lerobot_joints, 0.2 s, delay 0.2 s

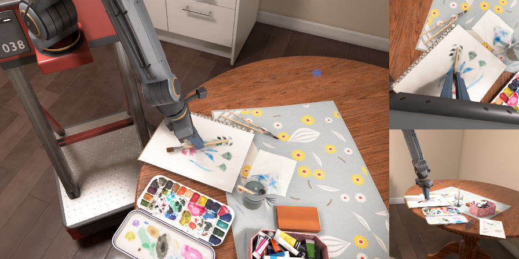R joints -28 31 127 59 18 73, 471 305 32, 7 34 -94, 98 -19 0, 9. Torso joints 588. Camera 1039 70 897, -57 22 -79, 38 93 -1
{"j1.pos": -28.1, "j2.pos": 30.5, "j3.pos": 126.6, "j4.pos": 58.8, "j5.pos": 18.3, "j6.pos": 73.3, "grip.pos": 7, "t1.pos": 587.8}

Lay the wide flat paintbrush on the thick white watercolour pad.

{"j1.pos": -28.1, "j2.pos": 30.5, "j3.pos": 126.6, "j4.pos": 58.9, "j5.pos": 18.3, "j6.pos": 73.2, "grip.pos": 29, "t1.pos": 587.8}
